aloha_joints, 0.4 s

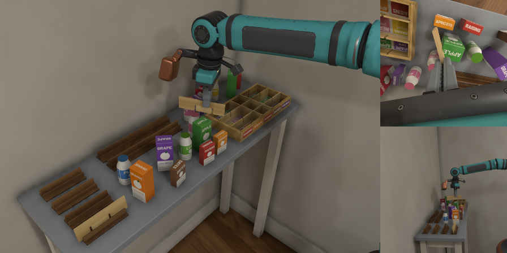R joints -23 1 96 0 81 -20, 623 239 165, 3 1 -100, -69 73 -1, 3. Camera -95 701 685, 71 -40 -58, -49 -87 0
[-0.402, 0.011, 1.683, -0.001, 1.416, -0.353, 0.03]

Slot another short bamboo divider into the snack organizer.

[-0.221, -0.008, 1.732, -0.001, 1.379, -0.226, 0.00]
